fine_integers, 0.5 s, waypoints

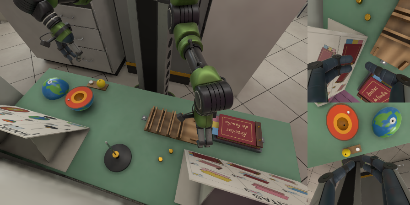R 354 -141 193, 0 0 -100, 0 -100 0, 17, tips 0 -18 145, 12 16 146, -12 16 146. L 428 473 97, 31 25 -92, -83 -39 -39, 26, tips 0 22 129, 12 -21 131, -12 -21 131. Base. Camera 684 419 653, -49 -26 -83, -45 89 -1
35394,-14141,19264,31411,4,-47,1727,0,-1798,14501,1151,1639,14641,-1152,1640,14645,42797,47325,9733,-23328,14472,-1933,2586,0,2190,12940,1152,-2093,13101,-1151,-2120,13094,0,0,0

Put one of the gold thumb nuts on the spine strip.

35387,-14136,19267,31410,4,-47,1742,0,-1803,14498,1152,1663,14627,-1152,1661,14675,46215,42569,7959,-17964,21296,-930,2599,0,2251,12960,1152,-2098,13111,-1151,-2079,13016,5,-6,-1
